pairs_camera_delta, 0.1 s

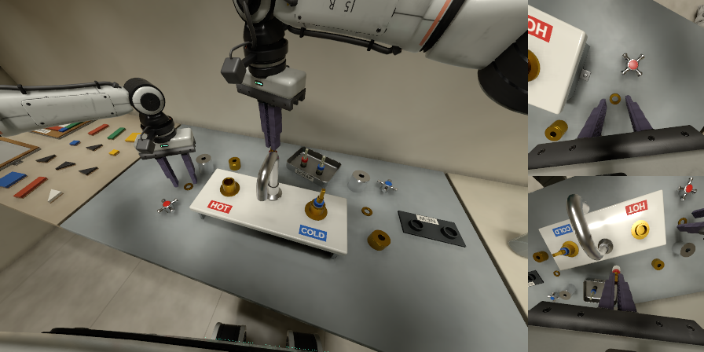R 21 -82 429, 10 61 79, -76 -47 45, 7. L -248 14 552, 0 69 73, -97 18 -18, 45. Base. Camera 442, 0 -69 -73

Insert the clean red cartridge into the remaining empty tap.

R: position x=-50 y=+5 z=-10 rotation rx=+0.0 ry=-5.5 rz=-5.1 grip=-7 | L: position x=+0 y=+0 z=+0 rotation rx=+0.0 ry=+0.0 rz=+0.0 | base forward=+0 left=+0 turn_left=+0.0
